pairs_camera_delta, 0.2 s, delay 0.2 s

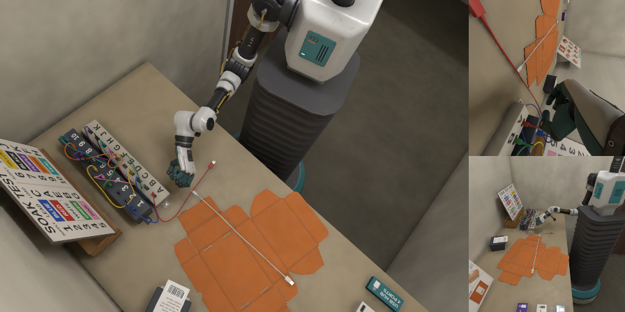R -217 95 1170, -66 72 23, 67 70 -24, 3, tips 18 34 106, 18 61 107, 6 43 74, -10 40 66, -21 39 60. Base. Camera 2041, 11 -40 -91

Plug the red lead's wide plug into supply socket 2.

position x=+34 y=+7 z=+35 rotation rx=+11.7 ry=+11.4 rz=-7.9 thumb thumb_x=+0 thumb_y=+0 thumb_z=+0 index index_x=+0 index_y=+0 index_z=+0 middle middle_x=+0 middle_y=+0 middle_z=+0 ring ring_x=+0 ring_y=+0 ring_z=+0 little little_x=+0 little_y=+0 little_z=+0 | base forward=+0 left=+0 turn_left=+0.0
